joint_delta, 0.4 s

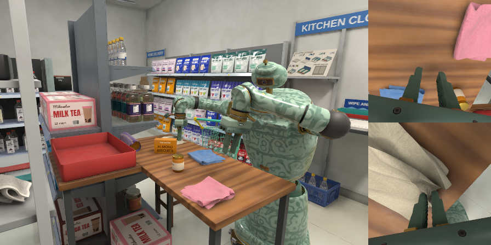R joints 128 78 -99 119 -123 115 44, 481 -377 15, 1 0 -100, -66 -75 0, 9. L joints 122 35 -79 93 136 -116 0, 610 140 112, 12 -15 -98, 98 -13 14, 26. Torso joints 107. Base. Camera 1204 686 374, -57 -80 -20, -82 58 2

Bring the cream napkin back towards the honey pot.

R508498505498502515492495 L501500500501500500500500 B500500500
